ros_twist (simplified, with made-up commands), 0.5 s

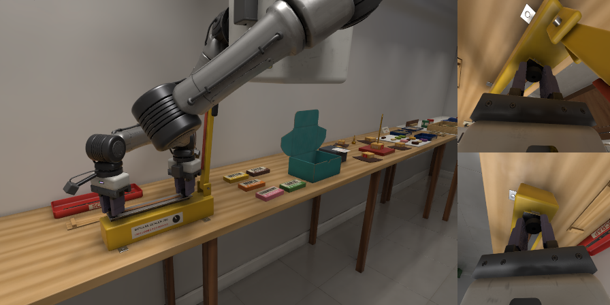R 443 -122 106, 0 0 -100, 66 -75 0, 26. L 225 -175 105, 0 0 -100, -65 76 0, 27. Base. Camera 414 623 461, -38 -88 -27, -92 39 1

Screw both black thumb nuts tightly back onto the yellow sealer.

right_twist: {linear: {x: 0.001, y: -0.001, z: 0.000}, angular: {x: 0.00, y: 0.00, z: -0.04}}
right_gripper: {position: 0.041}
left_twist: {linear: {x: -0.001, y: 0.000, z: 0.000}, angular: {x: 0.00, y: 0.00, z: -0.03}}
left_gripper: {position: 0.041}
cmd_vel: {linear: {x: 0.000, y: 0.000}, angular: {z: 0.000}}
